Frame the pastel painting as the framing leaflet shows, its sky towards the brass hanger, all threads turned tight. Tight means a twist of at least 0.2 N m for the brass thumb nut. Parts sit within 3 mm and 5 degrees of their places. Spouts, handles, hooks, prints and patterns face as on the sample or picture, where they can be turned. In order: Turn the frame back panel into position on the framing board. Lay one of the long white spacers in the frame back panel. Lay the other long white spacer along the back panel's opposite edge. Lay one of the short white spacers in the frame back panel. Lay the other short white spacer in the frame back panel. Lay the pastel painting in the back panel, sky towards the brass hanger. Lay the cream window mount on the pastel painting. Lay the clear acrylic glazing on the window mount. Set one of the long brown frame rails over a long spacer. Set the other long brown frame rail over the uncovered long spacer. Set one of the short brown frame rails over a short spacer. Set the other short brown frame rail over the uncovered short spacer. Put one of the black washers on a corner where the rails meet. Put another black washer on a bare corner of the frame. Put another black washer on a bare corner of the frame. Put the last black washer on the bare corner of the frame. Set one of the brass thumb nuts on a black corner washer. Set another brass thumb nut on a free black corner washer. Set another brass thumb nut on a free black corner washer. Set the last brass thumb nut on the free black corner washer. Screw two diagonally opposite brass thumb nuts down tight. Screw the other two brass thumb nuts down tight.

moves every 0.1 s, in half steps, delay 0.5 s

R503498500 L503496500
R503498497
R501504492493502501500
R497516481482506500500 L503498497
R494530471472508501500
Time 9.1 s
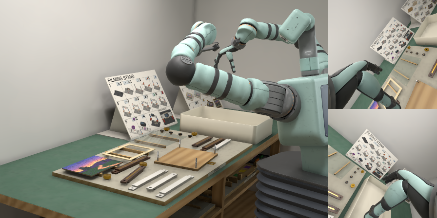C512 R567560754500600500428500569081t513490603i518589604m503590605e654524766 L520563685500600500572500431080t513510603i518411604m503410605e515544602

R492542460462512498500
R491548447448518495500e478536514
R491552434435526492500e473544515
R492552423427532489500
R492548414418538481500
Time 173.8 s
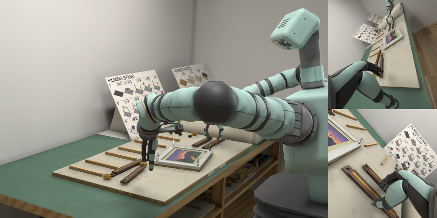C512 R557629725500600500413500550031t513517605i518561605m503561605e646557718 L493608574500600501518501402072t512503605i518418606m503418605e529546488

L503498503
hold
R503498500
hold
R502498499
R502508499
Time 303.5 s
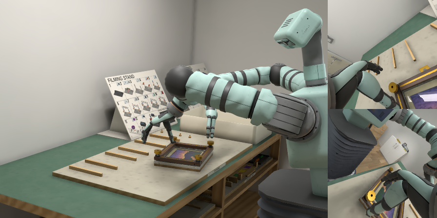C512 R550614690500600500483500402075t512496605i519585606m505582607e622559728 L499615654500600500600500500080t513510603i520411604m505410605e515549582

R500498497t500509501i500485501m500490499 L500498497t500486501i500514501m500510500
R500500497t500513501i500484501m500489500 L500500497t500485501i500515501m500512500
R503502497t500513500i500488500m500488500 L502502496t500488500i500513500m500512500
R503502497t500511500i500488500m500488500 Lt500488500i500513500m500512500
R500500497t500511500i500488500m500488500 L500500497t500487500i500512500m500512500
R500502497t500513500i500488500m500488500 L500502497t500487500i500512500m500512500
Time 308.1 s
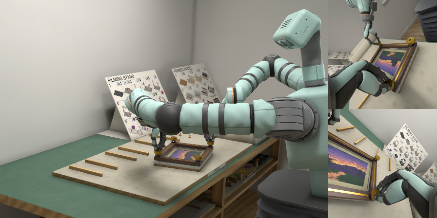C512 R550620690501600499427501569008t513529605i520550606m505549606e613550723 L499621654500600499446499416008t513471604i520450606m505450606e509574570

R498496501498412501500 L499496498503412500500
R498496501498410501500e488534505 L500496500501408502500
R499496498498400501500 L502498499500398500500
R500498497498392501500 L502498499500392500500
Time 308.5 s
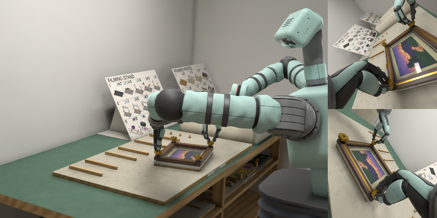C512 R551621690502600501400502495008t513529605i520549606m505550606e631552729 L499621653500600499522499402008t513471604i520450606m505450606e508562559

R502496496498394501500 L500496500498394501500e535472599
R500500494498426501500 L502500499498424501500
R500506494500470500500 L503506497
R503506495502526499500 L502506496500526500500
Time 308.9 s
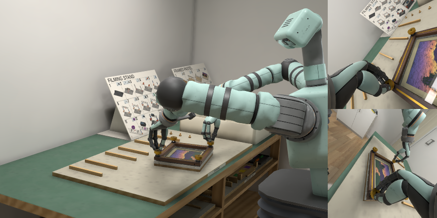C512 R550620690501600501426502432008t513529605i520549606m505550606e633555729 L499621653500600500580500440008t513471604i520450606m505450606e509555566

R503506497502576499500i501501500 L502508496499574498500
R502506499502602499500e555464508 L502508496499600498500i500501500m500501500
R503508500502608499500i501503500 L502506496499608498500t498502501
R503506500500602500500 L500506497499602498500t497503501i500502499
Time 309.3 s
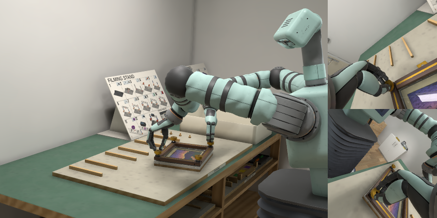C512 R550621690499600499481499402008t513529605i520549606m505550606e622563728 L499621654500600500600500499008t513471604i520450606m505450606e515550582

R503506497498592501500i501504500 L500506497500594500500m500499500
R505506496497588500500i501504501m501500500 L500508497499590498500
R505506496497590500500 L499506498499592498500t498503501i499504499
R502504496498596501500m501500501 L497506500500596500500t499504501e496564495
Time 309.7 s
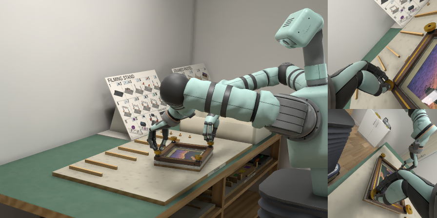C512 R550621690500600501431501427008t512528605i520548605m505550605e629559730 L499621654500600500584500446006t514469604i520449606m505451605e511554572

R500504497498602501500 L496506498502602499500i499504499
R499504496498606501500i500503502m500500501 L497506497502606499500
R499504496498608501500e402484465 L496506498503608497500
R499504496500600500500 L497504500503602497500
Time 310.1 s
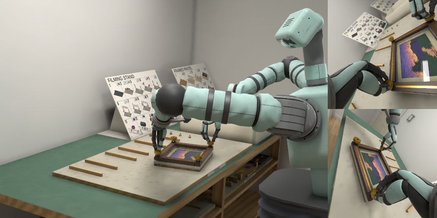C512 R550621690501600501401501489008t512529605i520549604m505550605e633552729 L499621653500600499528499404007t512469604i521448606m505451605e508559560

R500498497501562502500 L499500498503564500500m500500501
R500494497501516502500t501501499i501505501 L500494500503516500500t498503500i499504498
R503494497500460500500m499501501 L499494498500460500500
R503494497499416498500i500500499m499500500 L500496497500414500500t499501500i500502499
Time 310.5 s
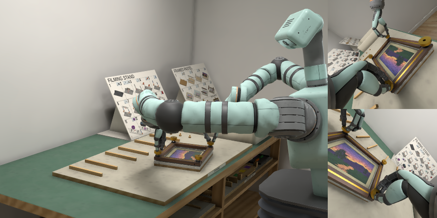C512 R550621690500600500422500562008t512528605i520548605m506549605e621553727 L499621653499600498453498412008t513471605i520450606m505450605e508571564

R505494496498396501500i500498499 L505496496501396502500t500498500i501498501
R505496496498392501500i500497499 L503496497503394500500t501498500e490448445
R504498499498394501500i500498500e571502515 L502496499503396500500m500500499
R501498502498396501500 L502498499502398499500
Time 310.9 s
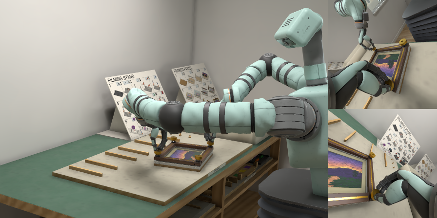C512 R549621690500600500444500583009t513529604i520552606m506550606e609549721 L499621654500600499428499430009t512473605i519452604m505450606e511574575

R500496500498402501500 L502496499503402500500
R499496498497408503500 L502496499503408500500
R499496498498408501500e490530503 L500496500503406500500
R499496498498400501500 L500496500500398500500
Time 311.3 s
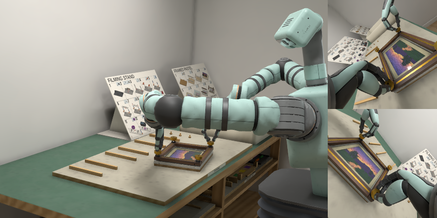C512 R550621689502600501402502521008t513529604i520550605m505550606e627554728 L499621653499600499497498400008t512472605i520451605m505450606e508567560

R502496496498394501500 L500496500498394501500
R502498496498392501500 L500500500498392501500
R500500497497416500500 L502500499500416503500
R502506496497460500500 L503504497498460501500
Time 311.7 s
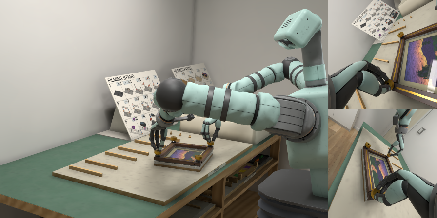C512 R550621690501600501413502450008t513529604i520549605m505549605e633553729 L499621653500600500564500423008t513472605i520451605m505450605e508556562

R503506495500514500500 L502506496500514500500
R502506496503568500500m501501500e536482508 L502508496499566498500t501499500
R502506499503598497500 L500506497499596498500
R502506499502608499500t500501501i500502501 L499506496499606498500
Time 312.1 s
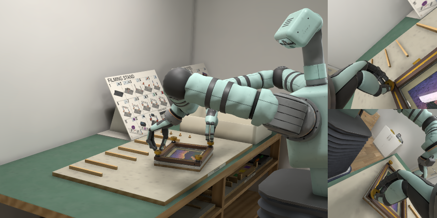C512 R550621690500600500473500404008t513529604i520549605m505549605e625563729 L499621654500600500599500490008t513472605i520451605m505450605e513551579

R502506499500604500500i500503501 L497506497500604500500e482530426
R502506499498596501500t500502499i500501500m500499500 L499506498500598500500t498502500
R503506497498592501500t501508497i499497499m499496499 L499508498499594498500t499501500i500500501
R503506497498592501500t501507498 L499506498499594498500
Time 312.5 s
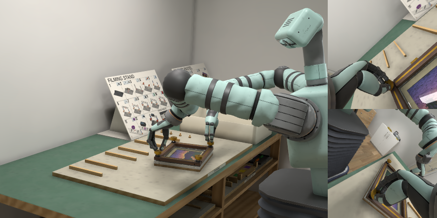C512 R550621690500600501451500413007t513528604i520548605m505549605e626562729 L499621654500600500595500468007t514470604i520451605m505450605e513552578

R502506499498596501500t501506499i500498500m500498500 L499506498500596500500i500499501e496566493
R502504499498602501500t501505499 L497506500500600500500
R500504497498606501500t501503499 L499506498499606498500
R500504497500608500500m500501500e402486468 L499506498502610499500i500498500
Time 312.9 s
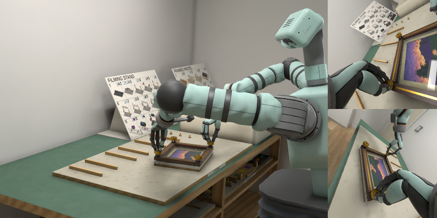C512 R550621690501600501405501470007t513528605i520548604m506549605e633554729 L499621653500600500546500411007t513471605i520451605m505450605e508557562

R500504497501604502500t502502500i500501501 L500506500502604499500i500497500
R500502497501566502500t502502500i500502501m500502501 L502506499502568499500
R500502497501524502500
Rt502502500 L502504499i501497501m500500501
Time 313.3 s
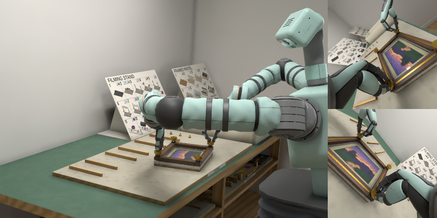C512 R550621690501600500410501543004t511529604i520546604m505546604e627555728 L499621653499600499474499403007t513471604i520452605m505450605e508568561

L502504499500502500500
Rt502501500 Lt500499500i501497502
Lm500499501
Li501496502
